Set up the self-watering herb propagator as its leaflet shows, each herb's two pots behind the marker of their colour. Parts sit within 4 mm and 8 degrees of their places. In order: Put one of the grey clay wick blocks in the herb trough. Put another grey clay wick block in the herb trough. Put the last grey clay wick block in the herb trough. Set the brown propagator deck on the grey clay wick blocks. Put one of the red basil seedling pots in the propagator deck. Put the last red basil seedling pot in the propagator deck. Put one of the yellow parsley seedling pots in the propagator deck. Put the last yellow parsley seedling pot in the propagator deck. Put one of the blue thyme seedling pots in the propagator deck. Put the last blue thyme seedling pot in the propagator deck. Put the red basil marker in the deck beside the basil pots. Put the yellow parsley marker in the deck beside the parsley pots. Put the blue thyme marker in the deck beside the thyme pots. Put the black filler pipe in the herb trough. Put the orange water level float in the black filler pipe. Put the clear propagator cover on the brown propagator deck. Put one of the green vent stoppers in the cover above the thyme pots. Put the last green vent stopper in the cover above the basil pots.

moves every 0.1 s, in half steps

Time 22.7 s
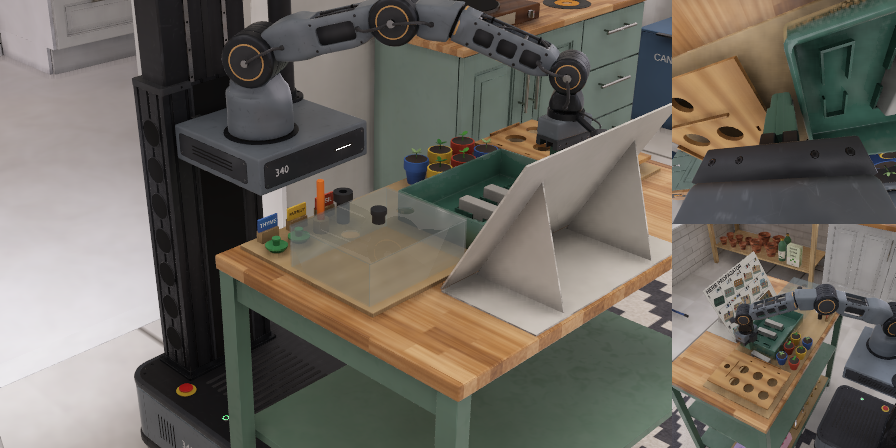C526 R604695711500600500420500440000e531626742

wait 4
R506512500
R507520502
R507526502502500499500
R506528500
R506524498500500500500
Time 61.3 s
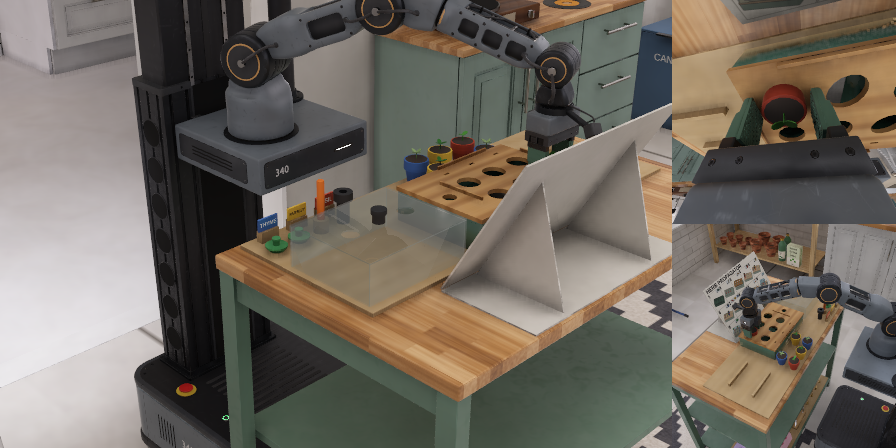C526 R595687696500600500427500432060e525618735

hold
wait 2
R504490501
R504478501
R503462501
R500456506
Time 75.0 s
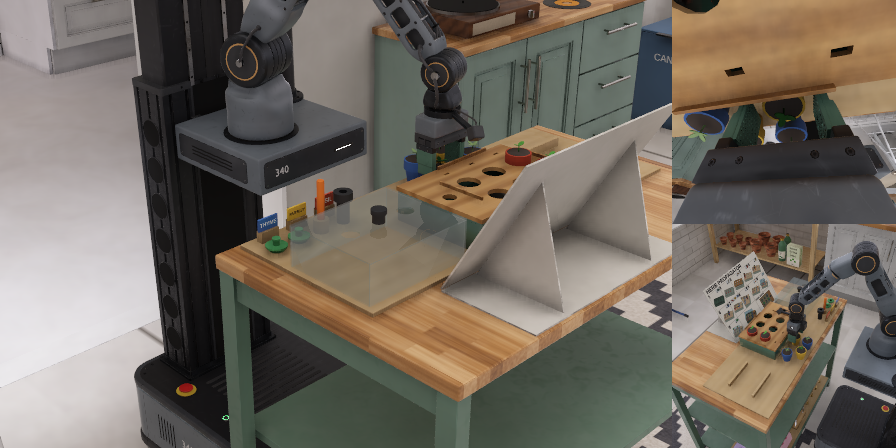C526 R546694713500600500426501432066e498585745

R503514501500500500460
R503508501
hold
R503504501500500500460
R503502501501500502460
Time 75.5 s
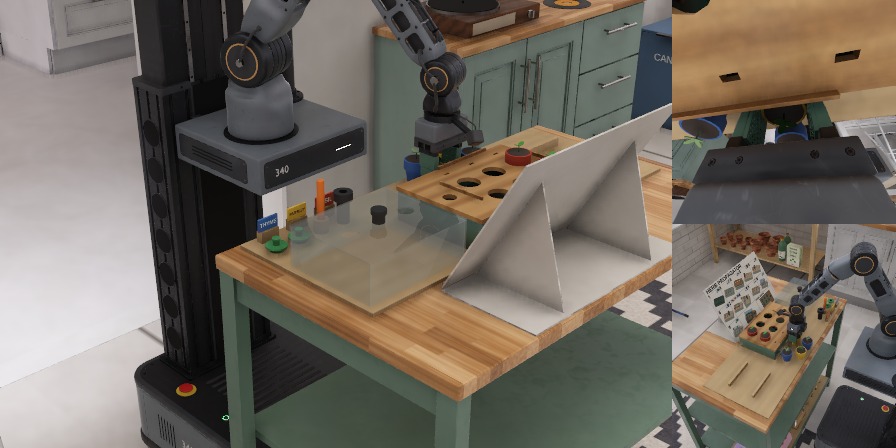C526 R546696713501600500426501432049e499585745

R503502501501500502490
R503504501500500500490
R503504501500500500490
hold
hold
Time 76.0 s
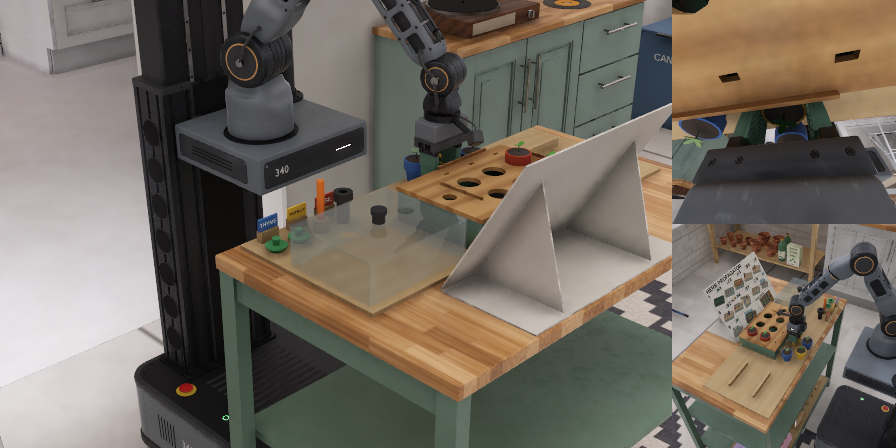C526 R546696713500600501427501432048e499586745

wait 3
R503492501
R503478501
R503452501
R503430501
R508412497
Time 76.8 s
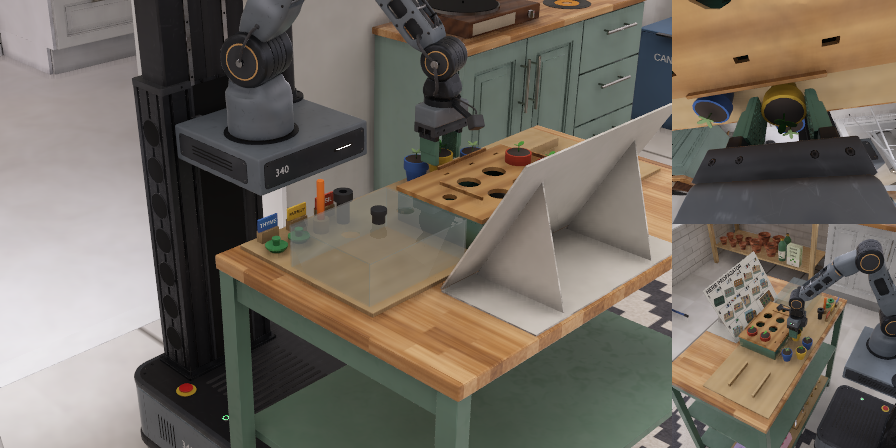C526 R546686713500600501426501432048e494582748

R513406494
R526418483
R540438470
R561466454
R576490443
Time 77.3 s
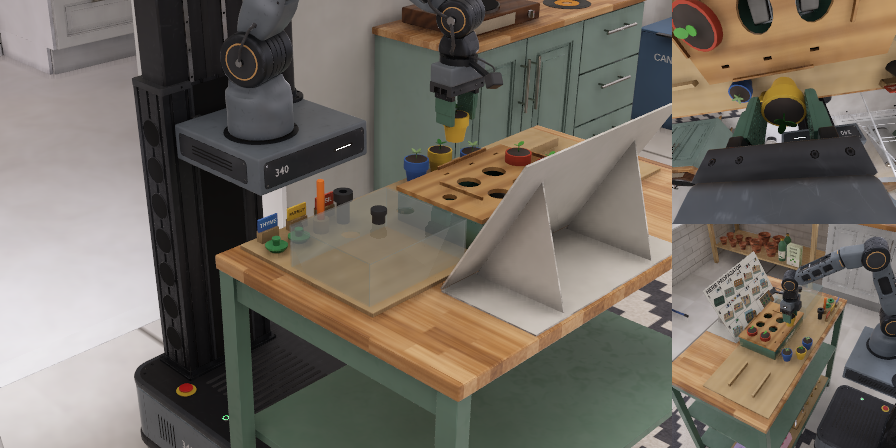C526 R554667706500600501427501432048e493581748

R582514437
R582530437
R580536437497500499500
R577536440
R564532451
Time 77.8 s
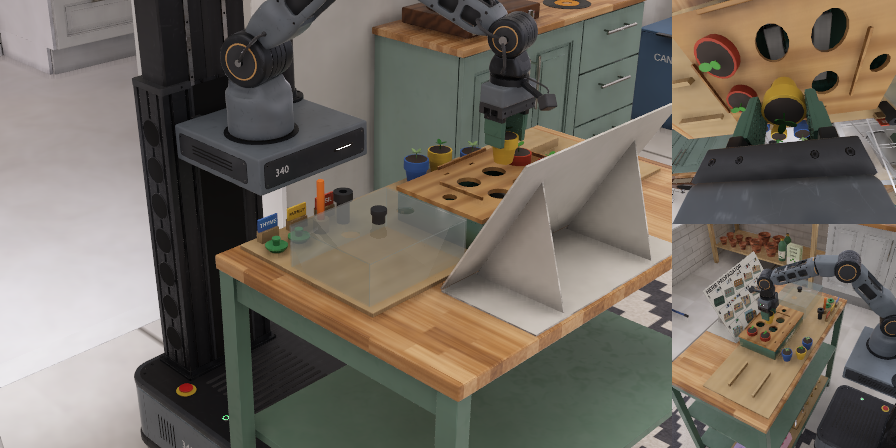C526 R575673690500600501427500432048e510598736

R551530462
R532524477
R519518487
R509510495
hold
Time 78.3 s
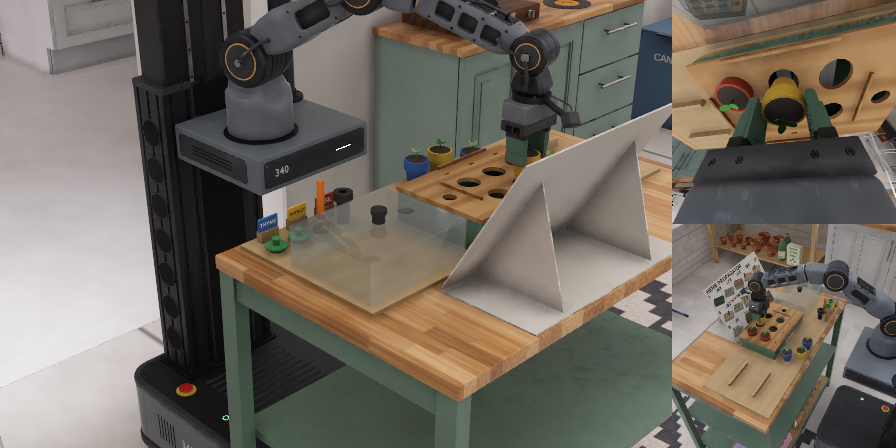C526 R582678684500600500427500432048e517608731

hold
hold
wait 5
R504506501
R504510501
R504516501
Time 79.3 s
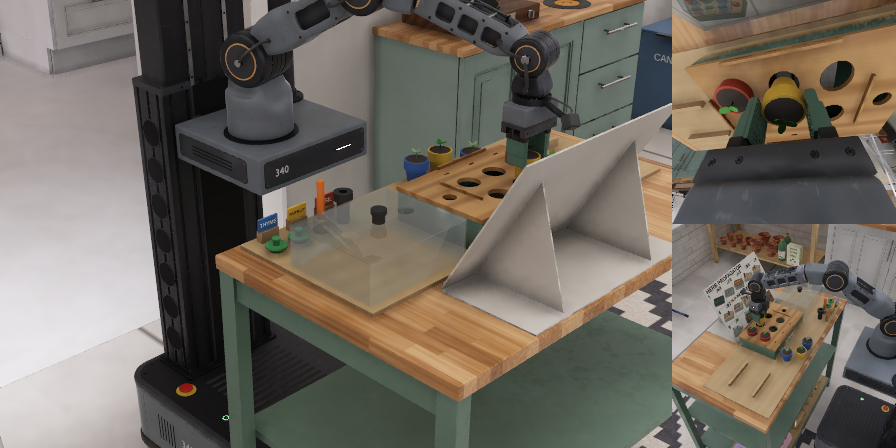C526 R582679684500600500427500432048e517608731

R504522499
R504530499
R502532499
R503530501
R503522501
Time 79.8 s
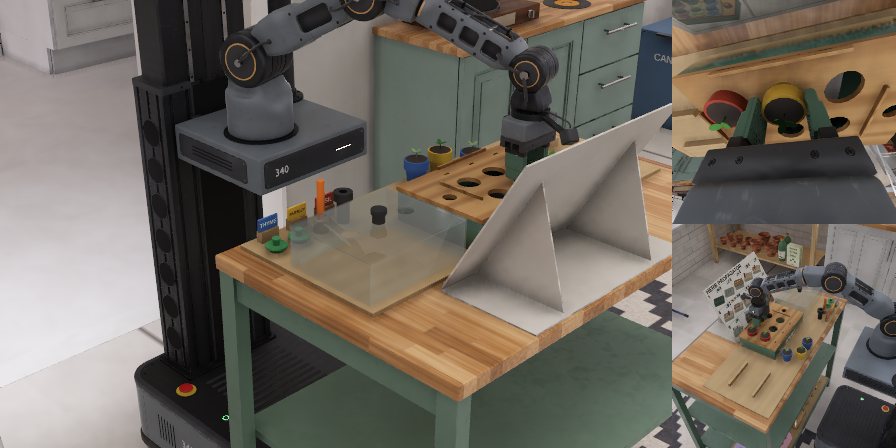C526 R582685684500600500427500432048e518610730

R504516501
R504510499
R502506499
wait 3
R504504501500500500512
hold
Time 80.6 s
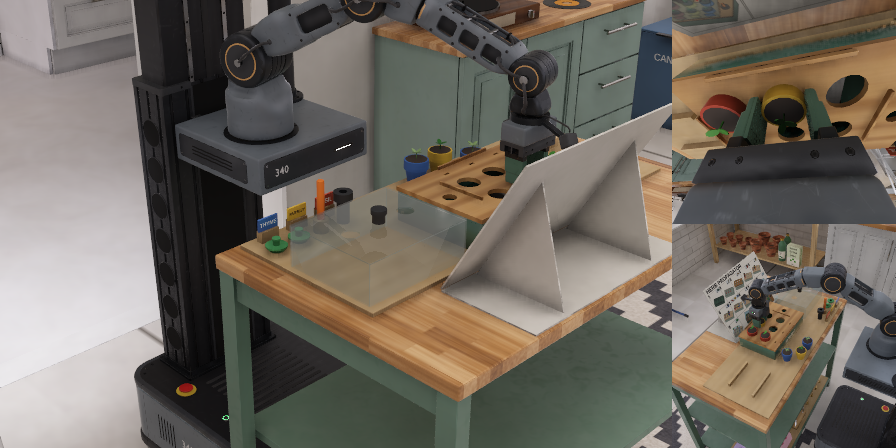C526 R582687683500600500427500432048e518611730

hold
hold
hold
hold
hold
hold
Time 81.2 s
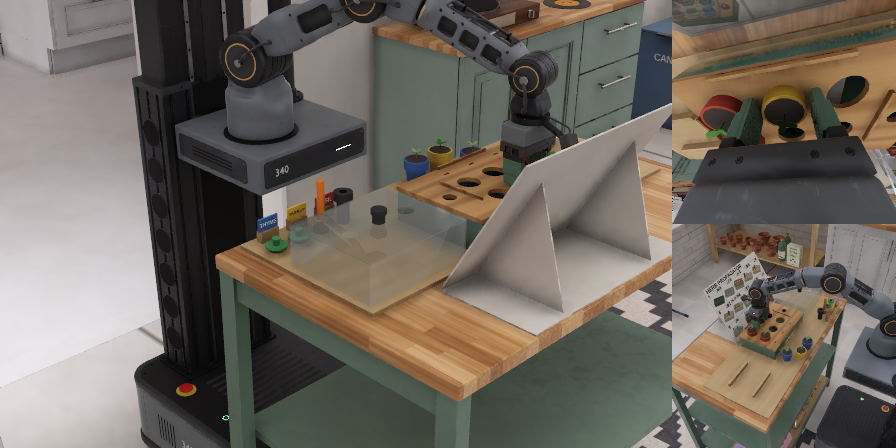C526 R582687683500600500427500432060e518611730

R503490501
R503478501
R501462504
R497452509
R484454528
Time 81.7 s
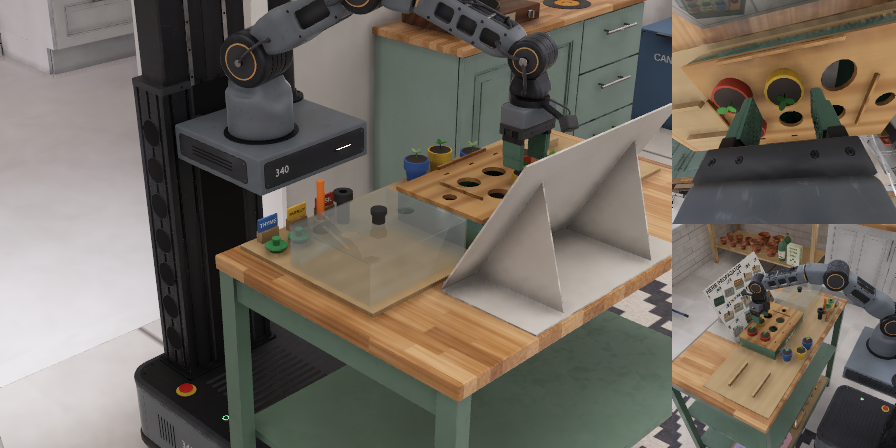C526 R581678685501600500427501432060e516607732

R470470550501500502503
R457488573
R449504587
R445516592500500500500
R443524593
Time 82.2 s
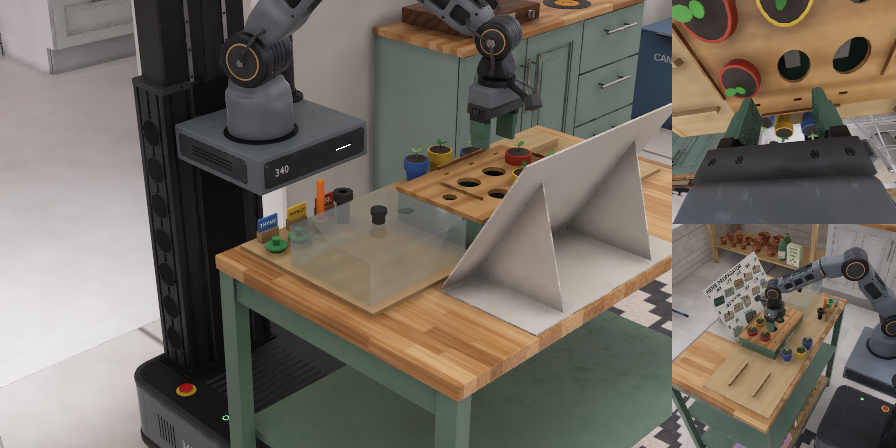C526 R568677706501600500427500432063e506591743

R443528593
R445528592
R447528587
R450528582
R458524569
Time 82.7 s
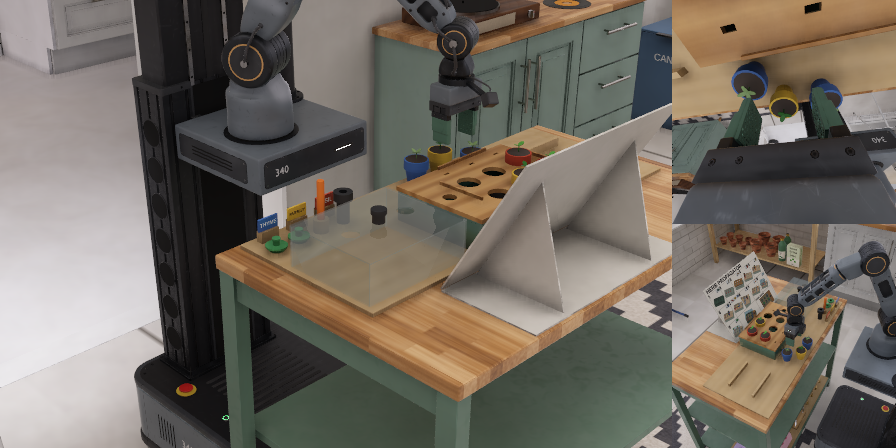C526 R553684729501600500427500432063e496581754

R468518555
R481512538
R489508525
R496506512
hold
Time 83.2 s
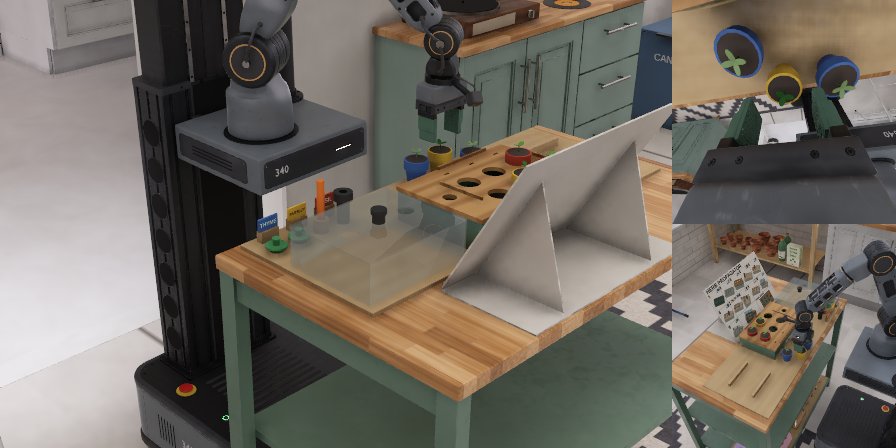C526 R548686737500600500427500432063e493579757

hold
hold
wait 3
R504516501
R504530501
R504536501
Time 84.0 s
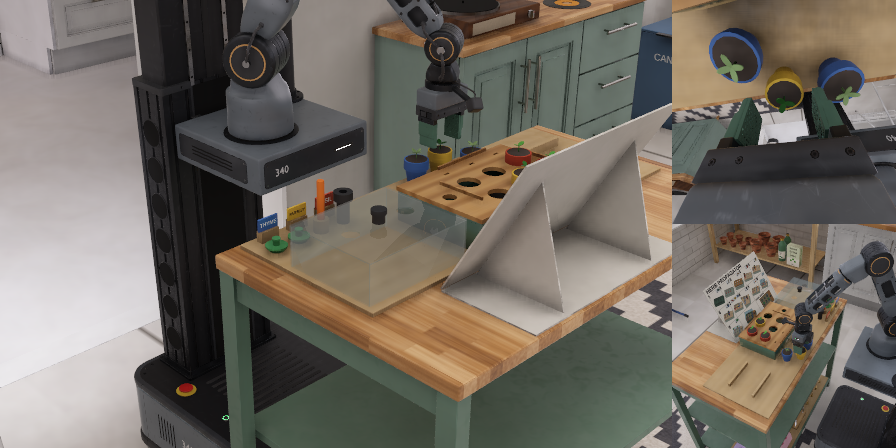C526 R549689736500600500427500432063e495580757

R502534499
R502530499
R503526501500500500460
R503520501500500500460
R503514501500500500460
